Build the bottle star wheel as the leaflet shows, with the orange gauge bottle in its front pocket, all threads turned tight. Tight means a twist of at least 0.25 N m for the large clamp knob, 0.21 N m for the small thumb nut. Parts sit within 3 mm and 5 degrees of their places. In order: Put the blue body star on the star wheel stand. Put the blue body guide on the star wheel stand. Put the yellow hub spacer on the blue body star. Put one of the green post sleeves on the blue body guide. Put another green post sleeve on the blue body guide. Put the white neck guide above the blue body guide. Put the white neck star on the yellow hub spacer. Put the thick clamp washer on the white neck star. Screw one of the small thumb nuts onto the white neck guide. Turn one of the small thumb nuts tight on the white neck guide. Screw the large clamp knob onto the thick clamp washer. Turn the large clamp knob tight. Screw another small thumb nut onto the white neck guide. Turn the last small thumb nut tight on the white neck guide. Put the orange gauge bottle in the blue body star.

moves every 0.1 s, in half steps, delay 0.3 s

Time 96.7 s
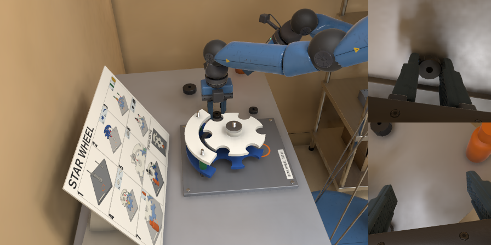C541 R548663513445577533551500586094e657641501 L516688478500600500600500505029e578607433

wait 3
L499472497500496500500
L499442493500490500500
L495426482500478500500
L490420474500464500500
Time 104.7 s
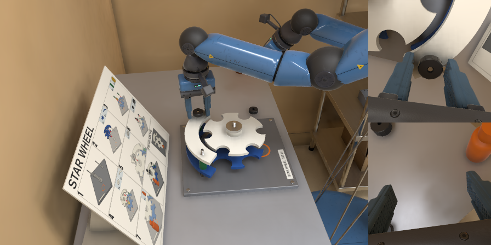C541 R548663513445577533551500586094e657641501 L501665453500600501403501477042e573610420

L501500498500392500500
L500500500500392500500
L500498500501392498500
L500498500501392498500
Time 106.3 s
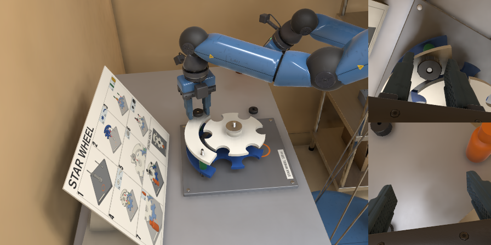C541 R548663513445577533551500586094e657641501 L501665453500600501585499552041e573610420

hold
hold
hold
hold
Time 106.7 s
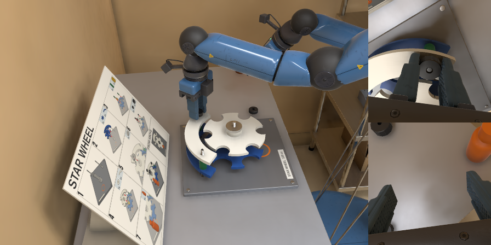C541 R548663513445577533551500586094e657641501 L501665453500600500560500580028e574610420

L502500501500546500500
L502500501500592500500
L502500501500608500500
L502500501500610500500
L500500500500608500500
L500500500500608500500
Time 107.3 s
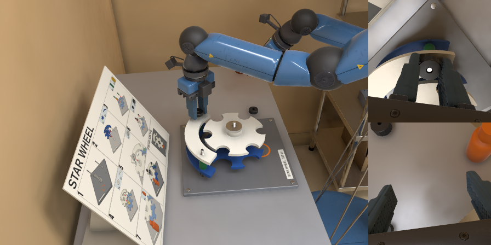C541 R548663513445577533551500586094e657641501 L501665453500600500583500555028e573610420

L500500500500608500500
L500500500500608500500
L500500500500608500500
L500500500500610500500
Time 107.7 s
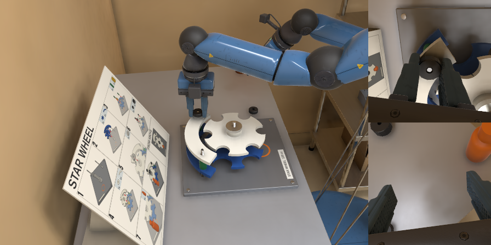C541 R548663513445577533551500586094e657641501 L501665453500600500597500475028e573610420

L500500500500610500500
L500500500502608501500
L499500502502608501500
L499500502500608500500
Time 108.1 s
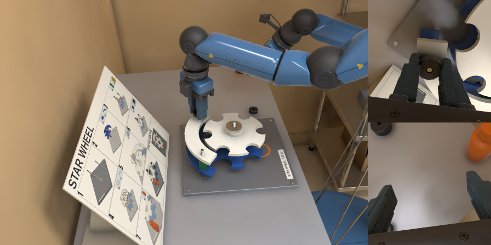C541 R548663513445577533551500586094e657641501 L501665453500600500546500411028e573610420

L499500502500608500500
L499500502500608500500
L499500502502610501500
L499500502502610501500
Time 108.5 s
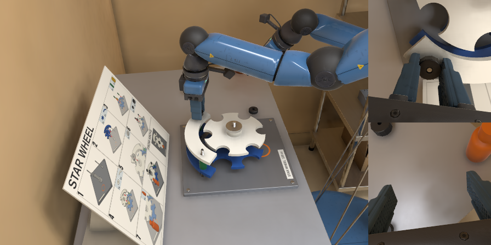C541 R548663513445577533551500586094e657641501 L501665453500600500465500406028e574610420

L499500502500608500500
L499500502500608500500
L501500503502608501500
L501500503502608501500
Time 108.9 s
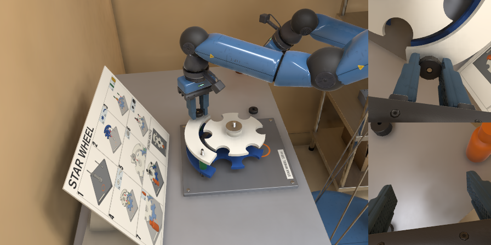C541 R548663513445577533551500586094e657641501 L501665452500600500407500463028e574611420

L501500503500610500500
L501500503500610500500
L501500503500608500500
L501500503500608500514
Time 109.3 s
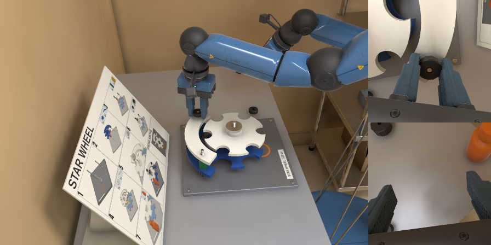C541 R548663513445577533551500586094e657641501 L501665452500600500410500544028e574611420

L501500503500610500500
L502500501500602500500
L502500501500562500500
L500500500500520500500
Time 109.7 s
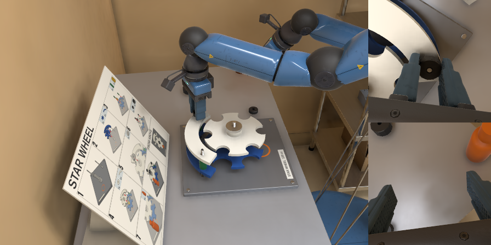C541 R548663513445577533551500586094e657641501 L501665453500600500473500596028e573610420

hold
hold
hold
hold
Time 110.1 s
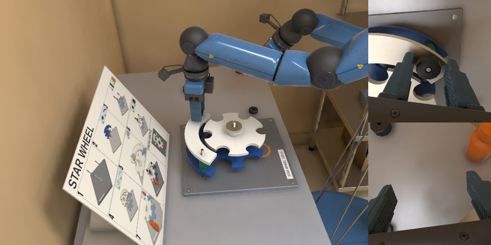C541 R548663513445577533551500586094e657641501 L501665453500600500521500598042e574610420

L502498501500454500500
L502498501500406500500
L500500500500392500500
L500500500500392500500
L501500498500392500500
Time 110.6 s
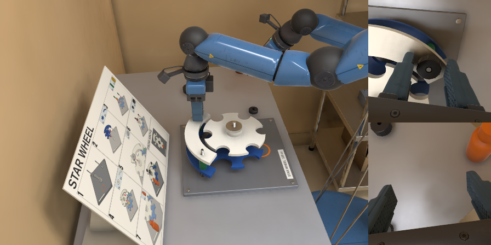C541 R548663513445577533551500586094e657641501 L501665453500600500497500600042e574610420

L501500498500392500500
L500498500500392500500
L500498500500392500500
L500498500500392500500
